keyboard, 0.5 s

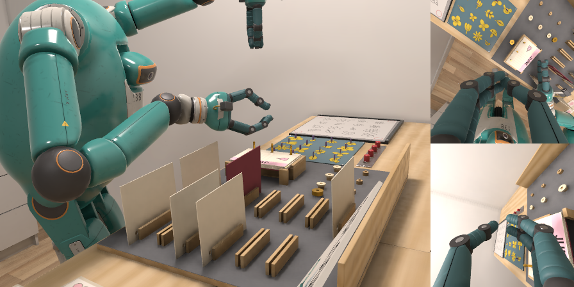R 107 196 982, 96 13 27, -2 93 -38, 13, tips 0 -15 145, 12 15 146, -12 15 146. L 106 39 1136, 0 100 0, 3 0 -100, 0, tips 0 5 145, 12 -3 146, -12 -3 146. Base. Camera 375, -1 26 97, 100 5 0

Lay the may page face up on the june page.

R> a32 r21 s80 k15 q21 l9
